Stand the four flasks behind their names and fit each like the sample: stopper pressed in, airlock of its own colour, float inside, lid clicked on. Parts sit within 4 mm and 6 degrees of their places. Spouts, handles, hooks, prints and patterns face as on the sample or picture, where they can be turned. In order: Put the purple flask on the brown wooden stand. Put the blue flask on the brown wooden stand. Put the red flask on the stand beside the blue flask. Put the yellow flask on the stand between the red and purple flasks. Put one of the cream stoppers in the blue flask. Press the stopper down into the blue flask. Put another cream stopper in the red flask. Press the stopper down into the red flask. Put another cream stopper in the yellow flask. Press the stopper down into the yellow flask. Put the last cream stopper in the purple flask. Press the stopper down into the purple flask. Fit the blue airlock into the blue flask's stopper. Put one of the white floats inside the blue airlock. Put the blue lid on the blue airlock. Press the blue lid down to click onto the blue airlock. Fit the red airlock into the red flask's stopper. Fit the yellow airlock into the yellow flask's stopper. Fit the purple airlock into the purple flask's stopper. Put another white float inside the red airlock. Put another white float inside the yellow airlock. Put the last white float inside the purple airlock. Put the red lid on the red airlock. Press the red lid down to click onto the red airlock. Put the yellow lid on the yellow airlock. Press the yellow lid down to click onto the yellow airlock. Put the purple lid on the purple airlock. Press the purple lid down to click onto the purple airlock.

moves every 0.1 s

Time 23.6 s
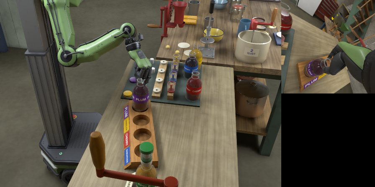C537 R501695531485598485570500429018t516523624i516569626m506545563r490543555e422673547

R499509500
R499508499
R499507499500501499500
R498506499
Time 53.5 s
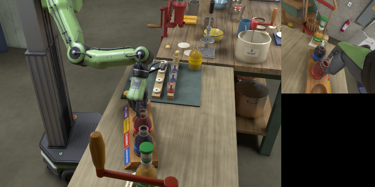C537 R501700484511599495457500410018t516524625i516569626m507545563r490543556e437663535

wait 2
R501499500
R501501500500499500500
R500503500
R500505501500499500500t501515496i501484496
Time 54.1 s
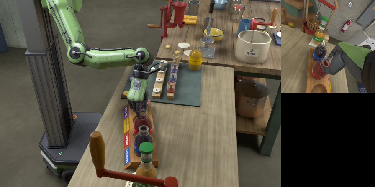C537 R501702484511599495458500409018t516524625i516569626m507545563r490543556e437664535

R500502501t500505499i500495499
Rt500499500i500501500
R500499500t500498500i501502500
R500497500t501497500i501503500
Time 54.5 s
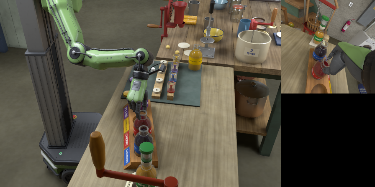C537 R501702484511599495459500409021t515522625i515571626m507545563r490543556e437664535

R501485502500501500500t501496500i501504500
R503475506t500492500i500507500m500499505r500498504
R508478516500495500500t500494500m500499506r500499505
R514489526500487500500t499497500m500500506r500499505
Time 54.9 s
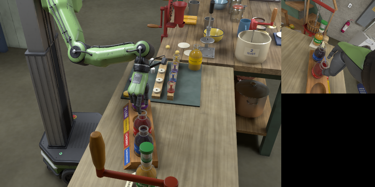C537 R503694487511599495460500408031t515515625i515578626m507544567r490542559e438663534

R516496531500482500500m500500506r500499506
R517498531500481500500m500500505
R517499531501482500500r500499504
R517499530501482500500m499500502
